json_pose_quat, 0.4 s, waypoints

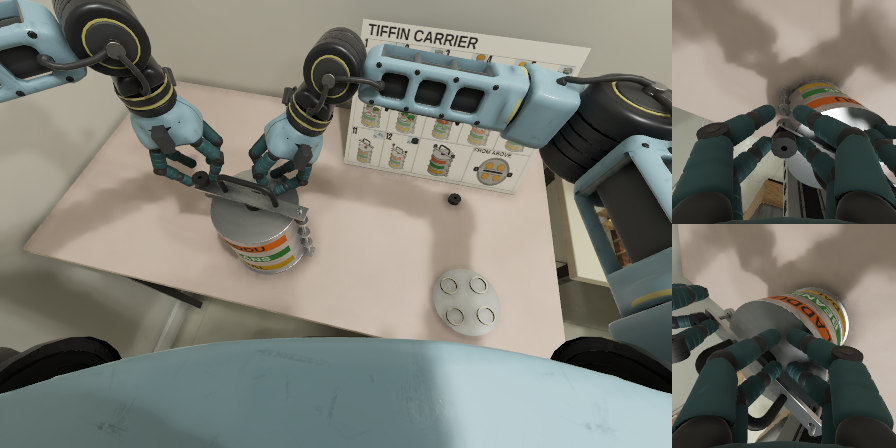R 406 112 175, -12 51 -85, 20 -83 -52, 4, tips 19 -10 131, 19 10 131, -19 10 131, -19 -10 132. L 415 230 195, 0 0 -100, 21 -98 0, 15, tips 19 16 131, 19 -16 131, -19 -19 132, -19 20 132. Base. Head 0 63. Camera 116 1 576, 45 0 -89, 0 -100 0
{"right": {"position": [0.406, 0.112, 0.175], "rotation": [0.269, -0.956, -0.116, 0.032], "gripper": 0.004, "thumb": [0.019, -0.010, 0.131], "index": [0.019, 0.010, 0.131], "middle": [-0.019, 0.010, 0.131], "ring": [-0.019, -0.010, 0.132]}, "left": {"position": [0.415, 0.230, 0.195], "rotation": [0.001, -0.994, -0.107, -0.002], "gripper": 0.015, "thumb": [0.019, 0.016, 0.131], "index": [0.019, -0.016, 0.131], "middle": [-0.019, -0.019, 0.132], "ring": [-0.019, 0.020, 0.132]}, "base": [0.000, 0.000, 0.000], "head": [0.000, 1.098]}

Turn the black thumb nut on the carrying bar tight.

{"right": {"position": [0.406, 0.112, 0.171], "rotation": [0.268, -0.956, -0.116, 0.033], "gripper": 0.013, "index": [0.019, 0.019, 0.134], "middle": [-0.019, 0.019, 0.135], "ring": [-0.019, -0.010, 0.131]}, "left": {"position": [0.413, 0.233, 0.194], "rotation": [0.001, -0.983, -0.185, -0.001], "gripper": 0.033, "thumb": [0.019, 0.025, 0.131], "index": [0.019, -0.025, 0.131], "middle": [-0.019, -0.021, 0.129], "ring": [-0.019, 0.019, 0.129]}, "head": [-0.001, 1.095]}
